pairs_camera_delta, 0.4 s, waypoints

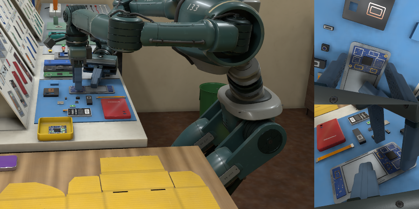R -200 -66 1521, -12 71 -69, -99 -9 7, 0. L -249 -69 1491, -4 94 35, -25 -35 90, 65. Base. Camera 487, 5 -94 -34

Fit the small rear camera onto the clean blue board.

R: position x=-1 y=+13 z=+7 rotation rx=+2.3 ry=+0.6 rz=-0.8 | L: position x=+5 y=+0 z=-40 rotation rx=+1.6 ry=-29.3 rz=-11.1 grip=-39 | base forward=+0 left=+0 turn_left=+0.0
